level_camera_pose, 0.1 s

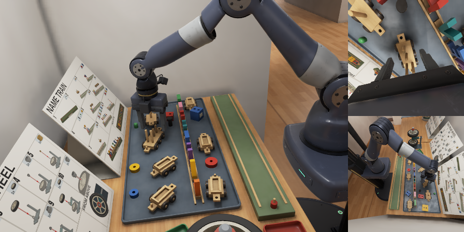R -128 534 819, -1 100 0, 95 1 -32, 68. Base. Camera 601, -5 52 85, 99 10 0
R468633455499600500595501468068 B500500500

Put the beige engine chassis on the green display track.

R468641455499600500595501468068
